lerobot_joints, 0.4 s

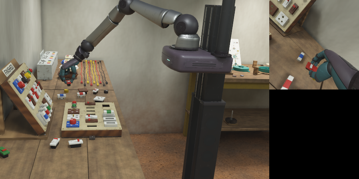R joints 44 77 6 57 49 32 -94, 618 -356 92, 0 0 -100, 98 18 0, 19, tips 15 28 124, 23 62 125, 6 62 125, -10 40 61, -21 40 55. Torso joints 849. Base. Camera 549 1355 559, -18 -94 -28, -98 17 6
{"j1.pos": 44.0, "j2.pos": 77.2, "j3.pos": 5.8, "j4.pos": 56.9, "j5.pos": 49.0, "j6.pos": 32.3, "j7.pos": -93.6, "grip.pos": 20, "thumb_x.pos": 15.2, "thumb_y.pos": 27.9, "thumb_z.pos": 124.0, "index_x.pos": 23.2, "index_y.pos": 62.0, "index_z.pos": 125.3, "middle_x.pos": 6.1, "middle_y.pos": 62.1, "middle_z.pos": 124.9, "ring_x.pos": -9.6, "ring_y.pos": 40.3, "ring_z.pos": 60.7, "little_x.pos": -21.0, "little_y.pos": 39.7, "little_z.pos": 55.0, "t1.pos": 848.6, "forward.pos": 0.0, "left.pos": 0.0, "turn_left.pos": 0.0}

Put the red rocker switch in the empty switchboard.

{"j1.pos": 43.0, "j2.pos": 59.6, "j3.pos": 12.7, "j4.pos": 84.1, "j5.pos": 60.6, "j6.pos": 7.7, "j7.pos": -88.3, "grip.pos": 5, "thumb_x.pos": 16.4, "thumb_y.pos": 43.7, "thumb_z.pos": 119.7, "index_x.pos": 22.5, "index_y.pos": 54.0, "index_z.pos": 122.7, "middle_x.pos": 5.7, "middle_y.pos": 54.3, "middle_z.pos": 121.9, "ring_x.pos": -9.7, "ring_y.pos": 40.8, "ring_z.pos": 58.1, "little_x.pos": -21.1, "little_y.pos": 40.7, "little_z.pos": 52.6, "t1.pos": 848.7, "forward.pos": 0.0, "left.pos": 0.0, "turn_left.pos": 0.0}
